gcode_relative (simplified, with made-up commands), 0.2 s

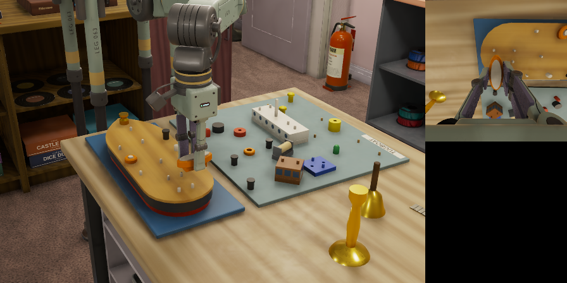R 849 -228 115, 0 0 -100, -100 6 0, 26. Base. Camera 1593 -656 587, -75 47 -46, 53 85 0

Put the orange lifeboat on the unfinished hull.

G91 G1 X1.8 Y-15.8 Z-12.3 A0.0 B0.0 C0.0 S17.2
